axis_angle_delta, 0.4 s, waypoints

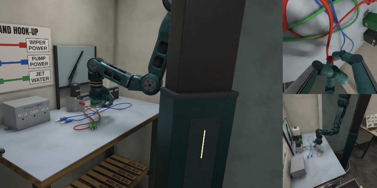R 338 231 67, 52 -38 -76, 61 -46 65, 22, tips 0 29 106, 13 7 150, -12 7 150. Base. Camera -666 398 391, 91 -33 -24, -33 -94 5

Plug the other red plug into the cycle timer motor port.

position: -3.5 8.2 1.1; rotation: 0.04 -0.04 1.00 24.7; gripper: 0.7; thumb: 0.0 0.0 0.0; index: -1.6 -0.9 -1.0; middle: 1.5 -0.9 -1.0
base: 0.0 0.0 0.0
